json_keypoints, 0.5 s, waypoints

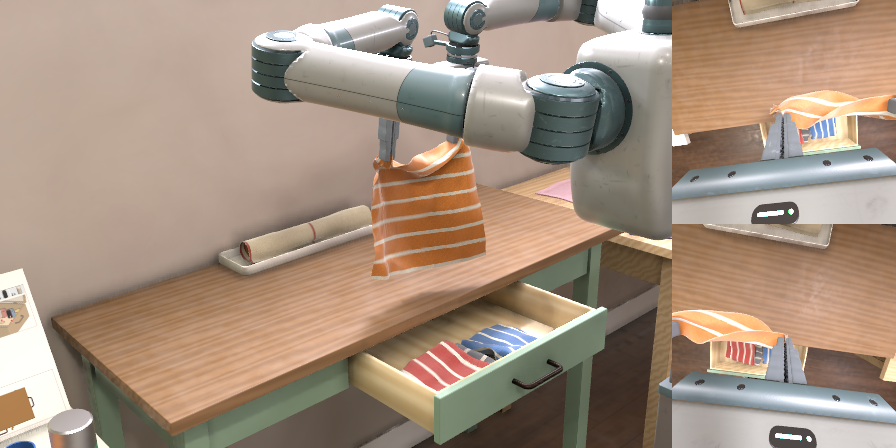R 564 -90 1192, 11 0 -99, -1 -100 0, 2. L 567 109 1193, 12 0 -99, -1 -100 -1, 3. Base. Camera -589 1182 1622, 73 -59 -34, -64 -77 -4
{"right": {"points": [550.7, -89.4, 1311.2, 564.3, -78.4, 1192.0, 564.2, -100.9, 1192.0]}, "left": {"points": [552.7, 108.0, 1312.1, 566.8, 97.3, 1192.9, 567.1, 119.8, 1193.0]}, "base": [0.0, 0.0, 0.000]}

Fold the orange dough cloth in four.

{"right": {"points": [452.9, -88.6, 1277.9, 454.7, -77.7, 1158.0, 454.5, -99.0, 1157.9]}, "left": {"points": [454.6, 108.9, 1279.0, 457.0, 98.9, 1159.0, 457.3, 120.7, 1159.1]}}
